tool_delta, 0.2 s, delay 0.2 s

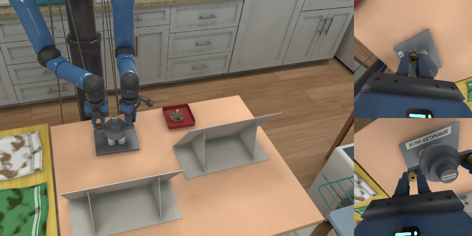R -259 1061 1033, 0 100 0, 99 0 11, 23. L -125 1061 1066, 0 100 0, -41 0 -91, 22. Base. Camera 2040, 5 69 72, 100 -8 0

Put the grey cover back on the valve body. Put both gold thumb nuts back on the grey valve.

R500501502500500550511 L499499502500500551513 B500500500
